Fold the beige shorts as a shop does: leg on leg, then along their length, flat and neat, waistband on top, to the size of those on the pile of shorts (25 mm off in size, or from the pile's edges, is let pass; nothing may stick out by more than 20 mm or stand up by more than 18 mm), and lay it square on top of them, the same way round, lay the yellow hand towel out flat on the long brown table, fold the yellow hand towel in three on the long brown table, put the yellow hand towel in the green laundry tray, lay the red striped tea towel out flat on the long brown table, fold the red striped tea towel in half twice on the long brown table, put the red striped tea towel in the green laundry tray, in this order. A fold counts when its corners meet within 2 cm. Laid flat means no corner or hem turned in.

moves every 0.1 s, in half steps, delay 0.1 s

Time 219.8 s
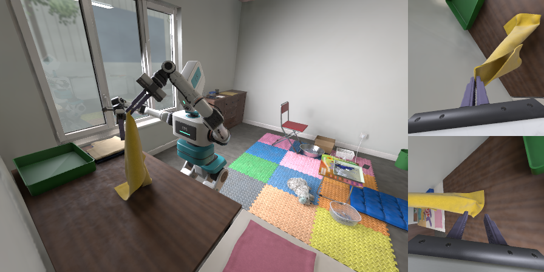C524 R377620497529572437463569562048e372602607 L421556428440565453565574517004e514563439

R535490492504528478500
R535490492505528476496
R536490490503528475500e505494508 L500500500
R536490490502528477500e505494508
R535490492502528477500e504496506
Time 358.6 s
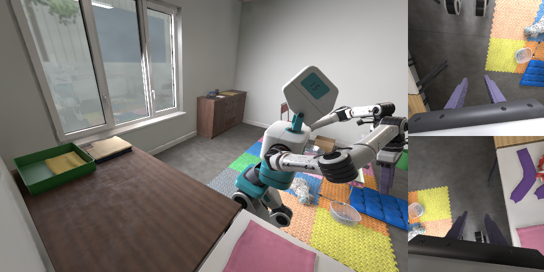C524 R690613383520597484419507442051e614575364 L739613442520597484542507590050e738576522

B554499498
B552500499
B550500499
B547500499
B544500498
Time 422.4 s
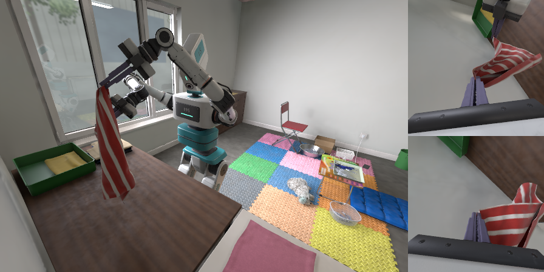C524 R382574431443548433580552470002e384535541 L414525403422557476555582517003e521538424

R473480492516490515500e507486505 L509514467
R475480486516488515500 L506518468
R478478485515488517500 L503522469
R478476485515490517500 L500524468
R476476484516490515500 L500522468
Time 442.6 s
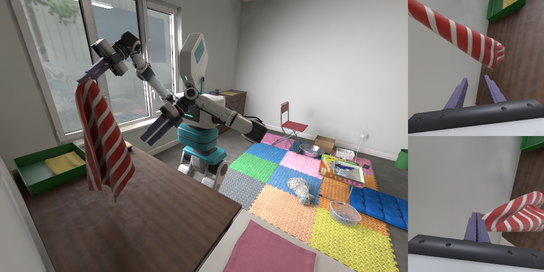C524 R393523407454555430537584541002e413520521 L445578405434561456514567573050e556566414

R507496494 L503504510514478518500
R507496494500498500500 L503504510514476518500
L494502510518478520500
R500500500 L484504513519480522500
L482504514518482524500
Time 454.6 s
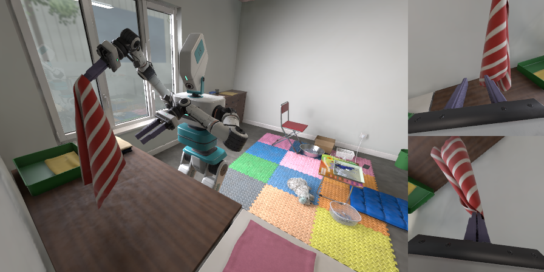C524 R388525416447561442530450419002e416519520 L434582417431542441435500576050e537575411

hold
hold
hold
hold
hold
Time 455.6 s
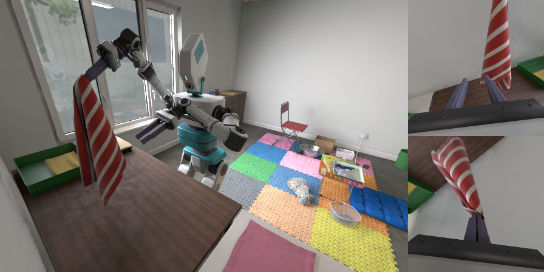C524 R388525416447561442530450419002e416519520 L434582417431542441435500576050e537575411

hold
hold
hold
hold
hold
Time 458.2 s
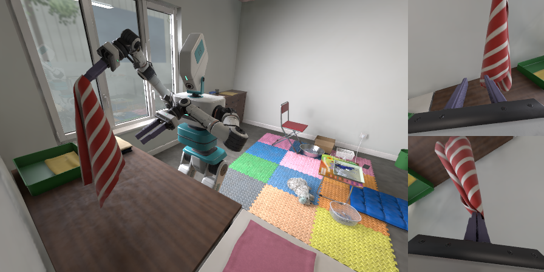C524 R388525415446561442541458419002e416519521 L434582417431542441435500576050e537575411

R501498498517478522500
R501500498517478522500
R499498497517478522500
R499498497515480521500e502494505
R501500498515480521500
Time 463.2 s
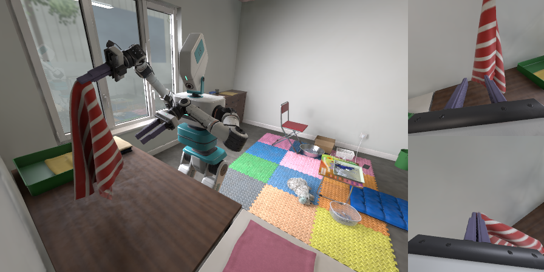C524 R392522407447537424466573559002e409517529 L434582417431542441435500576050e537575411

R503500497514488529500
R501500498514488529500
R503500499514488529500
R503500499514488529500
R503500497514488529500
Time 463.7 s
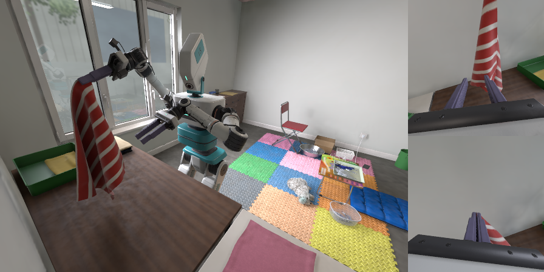C524 R393522407447532422439549562002e409516530 L434582417431542441435500576050e537575411

R503500499514488529500
R503500499514488529500
R503498499514488529500
R503500497514488529500
R503500497514488529500
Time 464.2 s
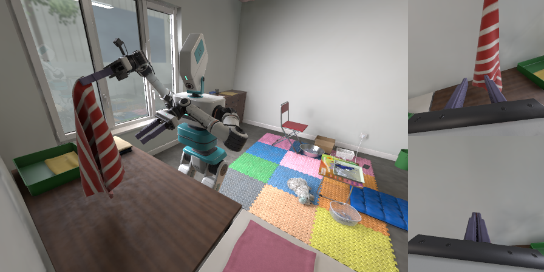C524 R394522406447529420423523560002e409516531 L434582417431542441435500576050e537575411

R503500499513488528500
R503500499513488528500
R500500500508494518500
R500500500502498505500
hold
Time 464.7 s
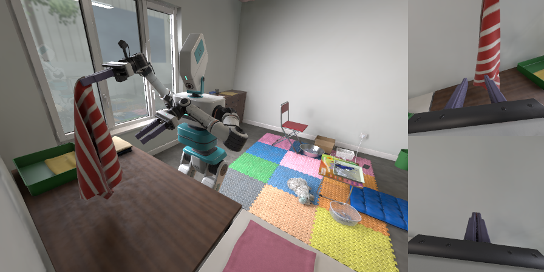C524 R394522406448526419416500554002e408516532 L434582417431542441435500576050e537575411

hold
hold
hold
hold
hold
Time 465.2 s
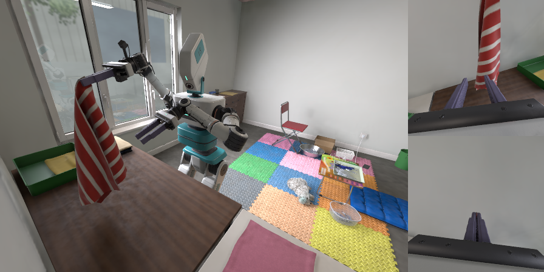C524 R394522406448526418416500554002e408516533 L434582417431542441435500576050e537575411

hold
hold
hold
hold
hold
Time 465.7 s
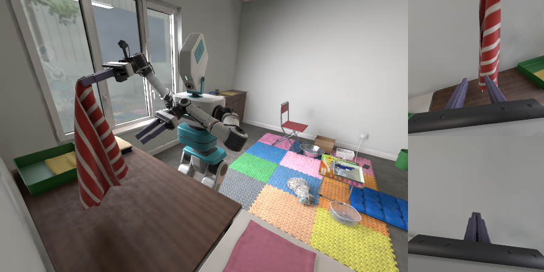C524 R394522406448526418416500554002e408516533 L434582417431542441435500576050e537575411

hold
hold
hold
hold
hold
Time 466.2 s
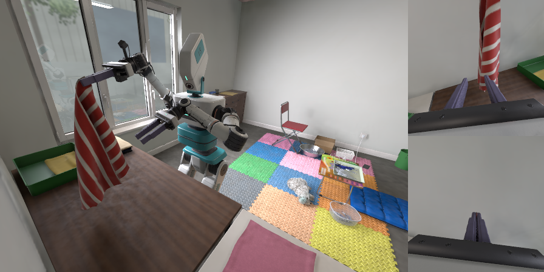C524 R394522406448526418416500554002e408516533 L434582417431542441435500576050e537575411

hold
hold
hold
hold
hold
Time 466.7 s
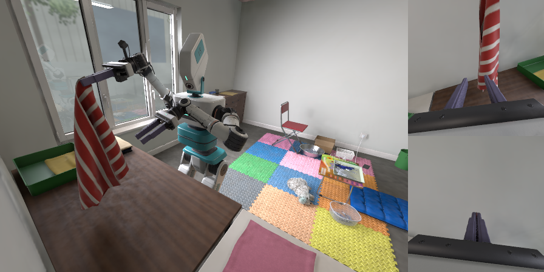C524 R394522406448526418416500554002e408516533 L434582417431542441435500576050e537575411

hold
hold
hold
hold
hold
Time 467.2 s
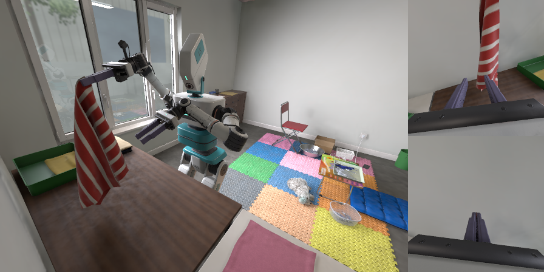C524 R394522406448526418416500554002e408516533 L434582417431542441435500576050e537575411

hold
hold
hold
hold
hold
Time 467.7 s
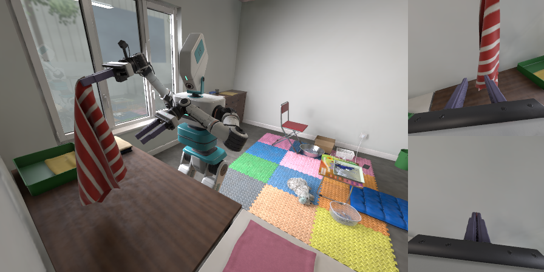C524 R394522406448526418416500554002e408516533 L434582417431542441435500576050e537575411

hold
hold
hold
hold
hold
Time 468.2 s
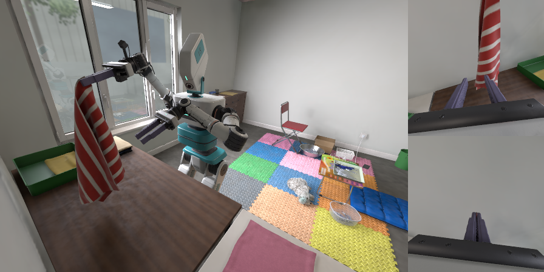C524 R394522406448526418416500554002e408516533 L434582417431542441435500576050e537575411

hold
hold
hold
hold
hold
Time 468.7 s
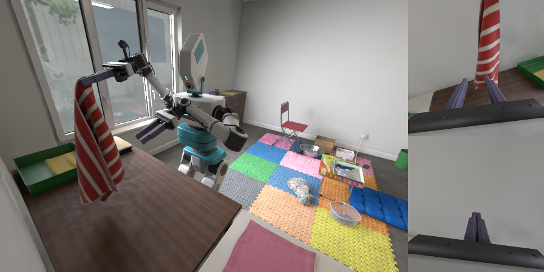C524 R394522406448526418416500554002e408516533 L434582417431542441435500576050e537575411

hold
hold
hold
hold
hold
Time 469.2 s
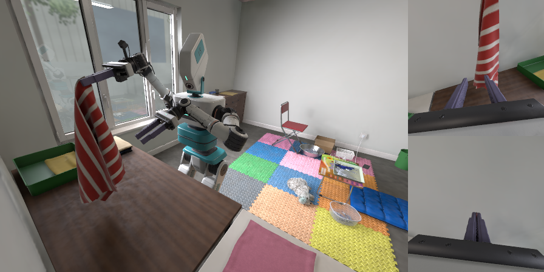C524 R394522406448526418416500554002e408516533 L434582417431542441435500576050e537575411

hold
hold
hold
hold
hold
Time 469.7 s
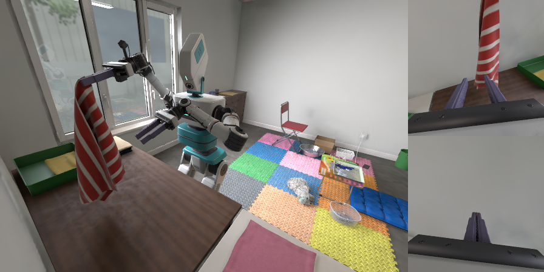C524 R394522406448526418416500554002e408516533 L434582417431542441435500576050e537575411

hold
hold
hold
hold
hold
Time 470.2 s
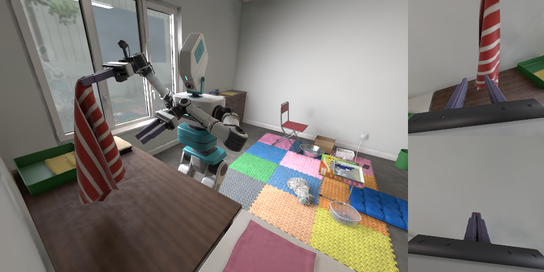C524 R394522406448526418416500554002e408516533 L434582417431542441435500576050e537575411

hold
hold
hold
hold
hold
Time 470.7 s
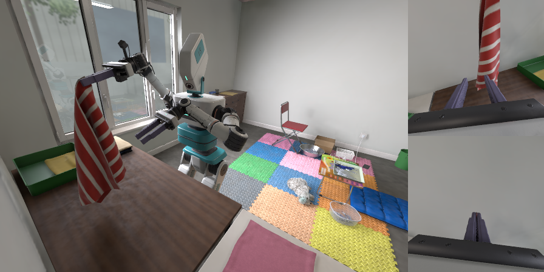C524 R394522406448526418416500554002e408516533 L434582417431542441435500576050e537575411

hold
hold
hold
hold
hold
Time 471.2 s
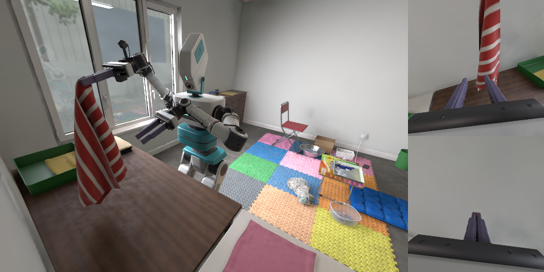C524 R394522406448526418416500554002e408516533 L434582417431542441435500576050e537575411

hold
hold
hold
hold
hold
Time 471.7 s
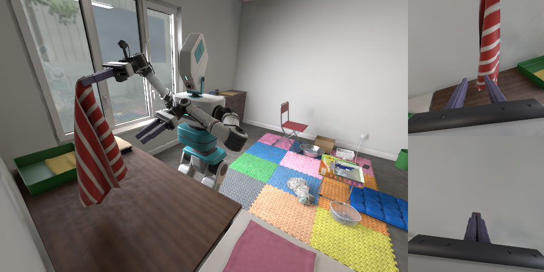C524 R394522406448526418416500554002e408516533 L434582417431542441435500576050e537575411

hold
hold
hold
hold
hold
hold
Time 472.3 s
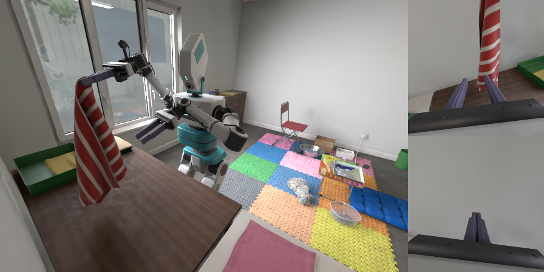C524 R394522406448526418416500554002e408516533 L434582417431542441435500576050e537575411

hold
hold
hold
hold
hold
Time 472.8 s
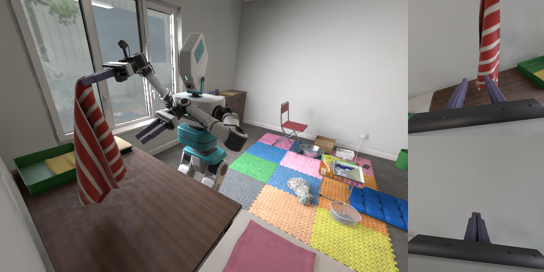C524 R394522406448526418416500554002e408516533 L434582417431542441435500576050e537575411

hold
hold
hold
hold
hold
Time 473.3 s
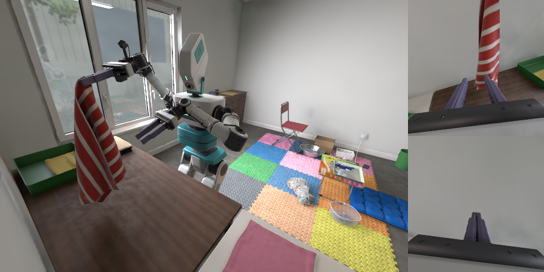C524 R394522406448526418416500554002e408516533 L434582417431542441435500576050e537575411

hold
hold
hold
hold
hold
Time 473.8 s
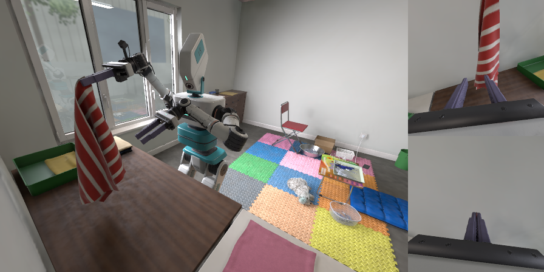C524 R394522406448526418416500554002e408516533 L434582417431542441435500576050e537575411

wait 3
L506520485500512500500
L513538471500522500500
L521546463500526500500
L518544464499528502500
L515544467499526502500
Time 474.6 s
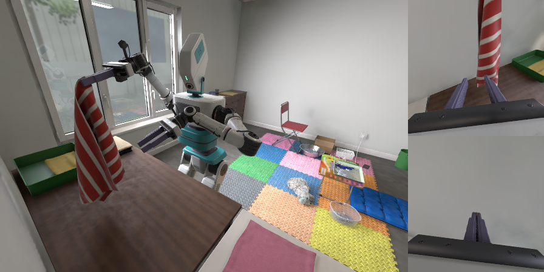C524 R394522406448526418415500553002e408516533 L437591409421542455450500587050e558582414

L517546468500526500500
L517546468501528498500
L515546467502528501500
L501548470502530501500
L487550472500532500500
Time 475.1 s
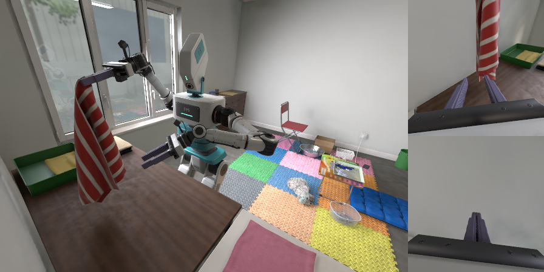C524 R394522406448526418415500553002e408516533 L441603401413543475472500596050e573583419

L480550473498532499500
L482548476498530499500
L482548476500530500500
L480550475499532502500
L480552475499534502500
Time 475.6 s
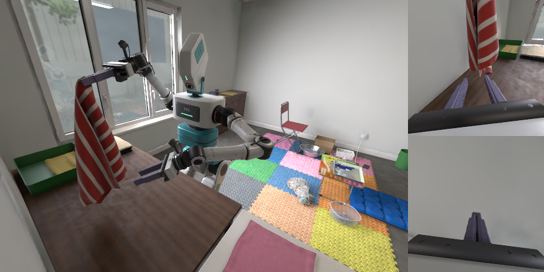C524 R394522406448526418416500554002e408516533 L436616394410543501501499600050e569587418

L480552475498534499500
L485536483497524501500
L493514495499510502500
hold
hold
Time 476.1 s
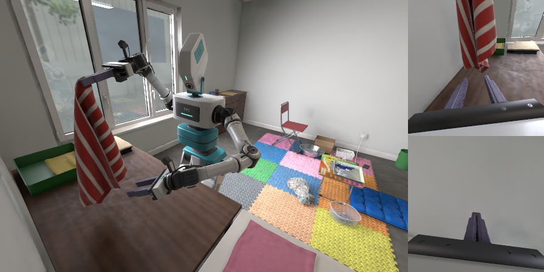C524 R394522406448526418416500554002e408516532 L432625390411542521522500597050e555597416

L501500498
hold
hold
hold
hold
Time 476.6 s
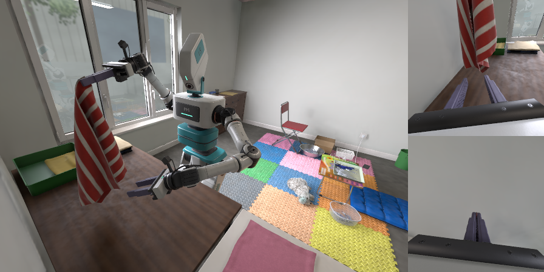C524 R394522406448526418416500554002e408516533 L432625390411542520522500598050e556597416

hold
hold
hold
hold
hold
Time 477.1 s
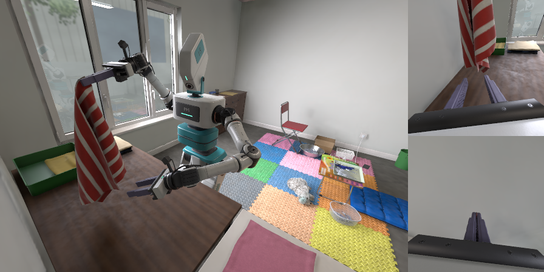C524 R394522406448526418416500554002e408516533 L432625390411542520522500598050e556597416

hold
hold
hold
hold
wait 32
L486502509500500504497
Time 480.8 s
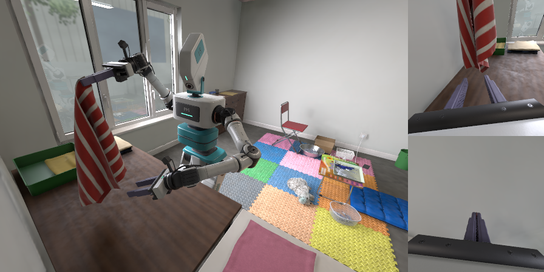C524 R394522406448526418416500554002e408516533 L432625390411542520522500598050e556597416

L471504519502498511500
L467504524503498514500
L467504524504498517497
L467504524504498517500
L468504522503498514500
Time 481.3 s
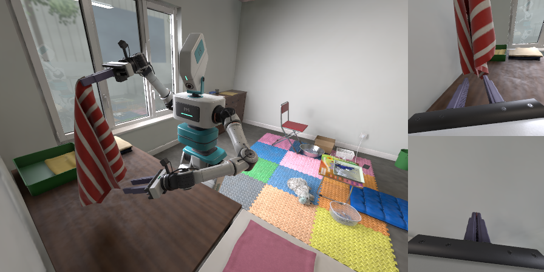C524 R394522406448526418416500554002e408516533 L424627395407531520521500598044e554603417

L466506517501500509500
L464508510501500503497
L465510508500500500500
L465510508
L466510506
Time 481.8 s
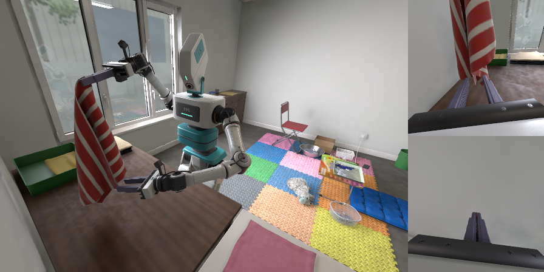C524 R394522406448526418416500554002e408516532 L415628399405526520520500598041e547608419

L468508505
L481504504
L493502502
hold
hold
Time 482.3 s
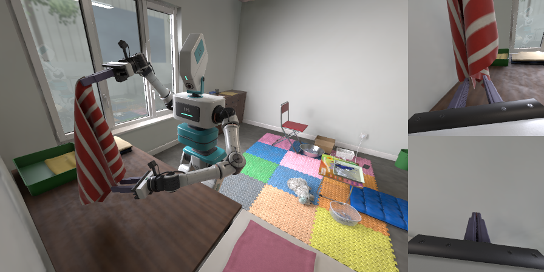C524 R394522406448526418416500554002e408516532 L409630400405526520520500598041e541609419

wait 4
L500500500500500500492
L499502497500500500486
L497502497
L496502499500500500479
L496500499
L497502497500500500493
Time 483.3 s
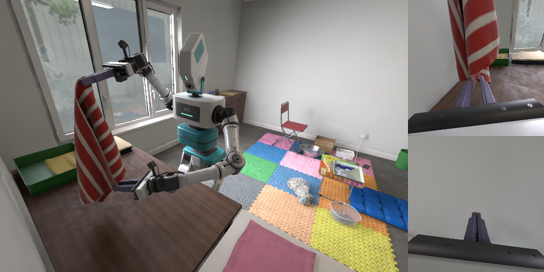C524 R394522406448526418416500554002e408516533 L409630399405526520520500598020e540609419

hold
L499502497
L498500499
hold
hold
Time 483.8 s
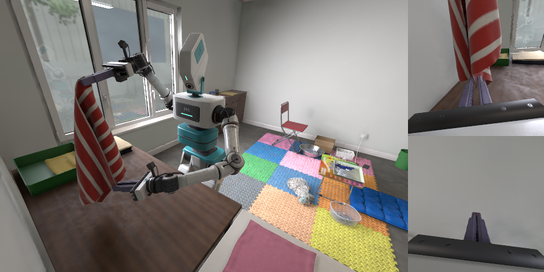C524 R394522406448526418416500554002e408516533 L408631399405526520520500598013e539609419

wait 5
L500500500500500500497
hold
hold
hold
hold
L500500500500500500497
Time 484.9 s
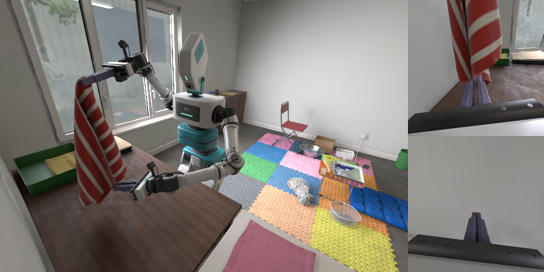C524 R394522406448526418416500554002e408516533 L408631399405526520520500598010e539609419

hold
L500500500500500500504
L500500500500500500497
hold
hold
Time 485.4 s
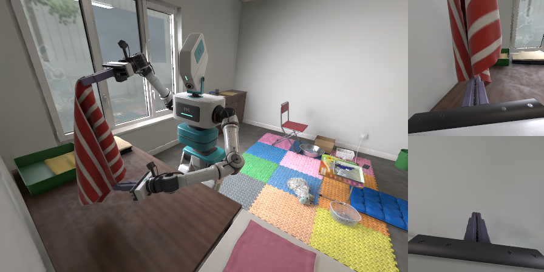C524 R394522406448526418416500554002e408516533 L408631399405526520520500598004e539609419

hold
hold
L500500500500500500505
L500500500500500500497
hold
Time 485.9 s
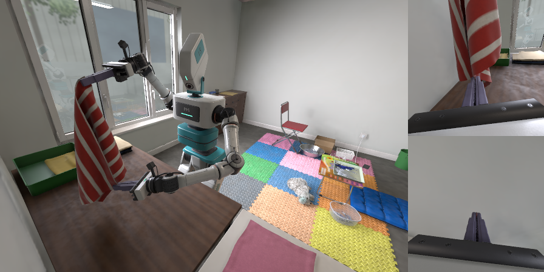C524 R394522406448526418416500554002e408516533 L408631399405526520520500598002e539609419

hold
L500500500500500500507
hold
hold
hold
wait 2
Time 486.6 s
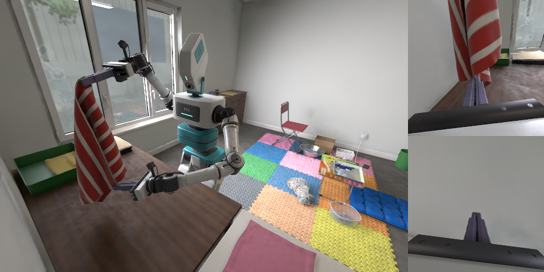C524 R394522406448526418416500554002e408516533 L408631399405526520520500598002e539609419

hold
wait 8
R498502516501498492500 L518494498496502494500
R495504535503496486500 L536486497494504487500
R492504544505496482500 L542480497493504484500
R492504542505496482500 L541482499491504484500
